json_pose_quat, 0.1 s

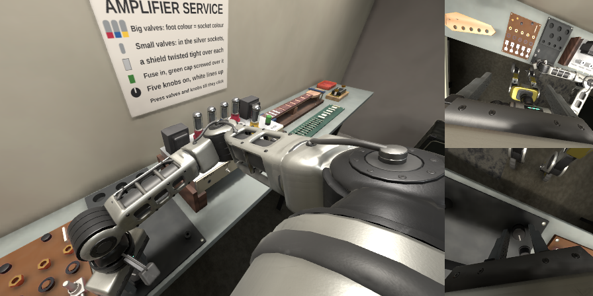R 335 -28 16, 0 0 -100, -52 86 0, 40. L 373 155 578, 0 0 -100, 0 -100 0, 110. Base. Head -48 38. Camera 98 -64 497, 53 -59 -61, -74 -67 0
{"right": {"position": [0.335, -0.028, 0.016], "rotation": [0.000, 0.269, -0.963, -0.001], "gripper": 0.040}, "left": {"position": [0.373, 0.155, 0.578], "rotation": [0.001, 1.000, 0.001, 0.001], "gripper": 0.110}, "base": [0.000, 0.000, 0.000], "head": [-0.837, 0.661]}

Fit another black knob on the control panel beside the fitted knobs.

{"right": {"gripper": 0.000}}
